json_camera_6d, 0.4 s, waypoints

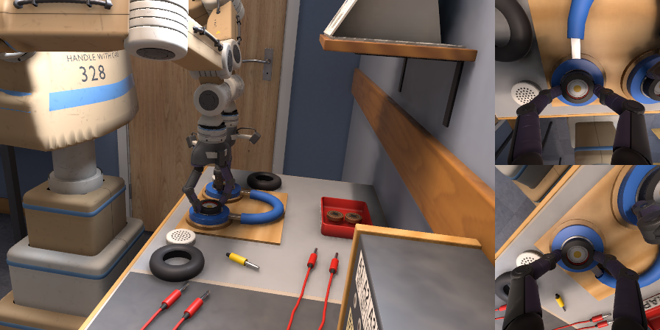R -84 85 869, -6 94 34, 78 -17 60, 46, tips 0 -31 145, 0 31 146. L -63 41 996, -7 94 34, -17 32 -93, 46, tips 0 32 145, 0 -31 146. Base. Camera 419, 6 -94 -34
{"right": {"position": [-0.084, 0.085, 0.869], "rotation": [-0.618, -0.305, 0.724, 0.784, -0.166, 0.599], "gripper": 0.046, "thumb": [0.000, -0.031, 0.145], "index": [0.000, 0.031, 0.146]}, "left": {"position": [-0.063, 0.041, 0.996], "rotation": [0.983, 0.121, -0.139, -0.172, 0.324, -0.930], "gripper": 0.046, "thumb": [0.000, 0.032, 0.145], "index": [0.000, -0.031, 0.146]}, "base": [0.000, 0.000, 0.000]}

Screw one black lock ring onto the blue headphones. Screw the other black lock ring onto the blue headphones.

{"right": {"position": [-0.084, 0.086, 0.868], "rotation": [-0.531, -0.324, 0.783, 0.845, -0.132, 0.518], "gripper": 0.055, "thumb": [0.000, -0.036, 0.145], "index": [0.000, 0.035, 0.146]}, "left": {"position": [-0.062, 0.041, 0.996], "rotation": [0.959, 0.153, -0.239, -0.277, 0.317, -0.907], "gripper": 0.054, "thumb": [0.000, 0.036, 0.145], "index": [0.000, -0.035, 0.146]}, "base": [0.000, 0.000, 0.000]}
